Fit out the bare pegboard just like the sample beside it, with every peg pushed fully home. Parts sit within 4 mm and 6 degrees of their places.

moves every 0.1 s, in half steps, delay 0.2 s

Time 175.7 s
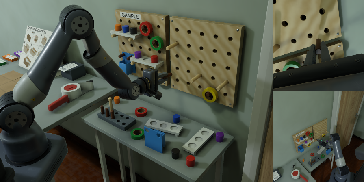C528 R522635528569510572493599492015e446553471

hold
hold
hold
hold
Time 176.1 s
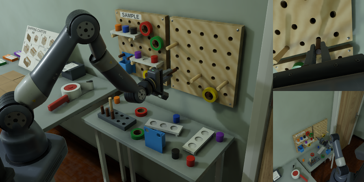C528 R526632528568500573500600500015e450557470

hold
R498498502
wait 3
R507498507
R515498513500498502500
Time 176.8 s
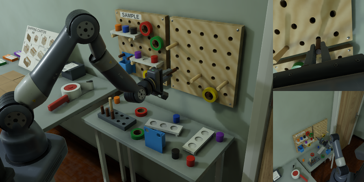C528 R526632528568500573500600500015e450557470

R519500518
R517500517
R515498517
R516498519
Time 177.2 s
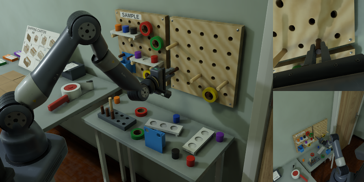C528 R529632531568501574499600500015e451558471

R518498522
R518498522
R513498515
hold
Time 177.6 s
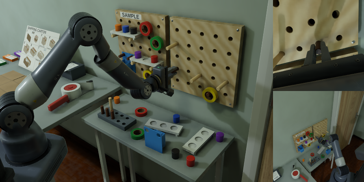C528 R532632534568501574499600500015e451560473

hold
R503498506
R500498502500500500511
hold
R500498502
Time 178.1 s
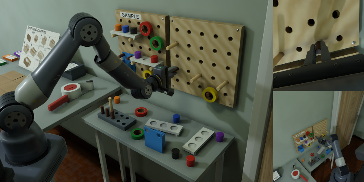C528 R533632534568501573499600500015e452560473

hold
R494498496
R483498483
R472500472
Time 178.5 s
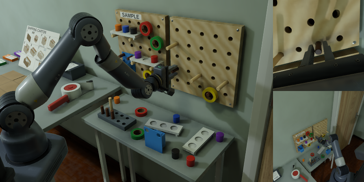C528 R533632535568501574499600500026e452560473

R466502469500500502500
R464506475496502506500
R459516487489504513500
R452528496482506521500
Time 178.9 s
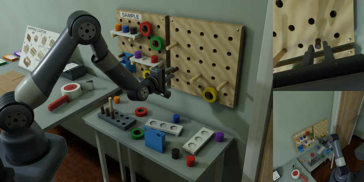C528 R528632530568502573498600500026e450558471

R448534504480506524500
R445538508478506526500
R445538508478506526500
R443538507478506528503
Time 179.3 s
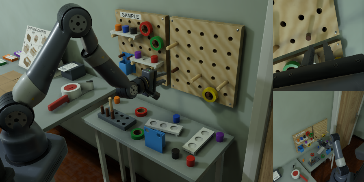C528 R518638528569520570484598488026e443551471

R443540507476506528500
R445538508478506526500
R443538505478506528500
R443536505478504528500
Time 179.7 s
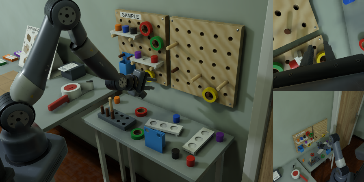C528 R505647530565545560464589472029e434545474

R443534505480502528500
R443534505480502528500
R444532503478504528500
R442534503478504528500
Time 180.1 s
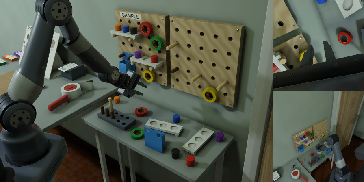C528 R494654531557565550447576462029e428543476

R442534503478504528500
R444532501476504528500
R442532501476504528500
R440530501478504526500
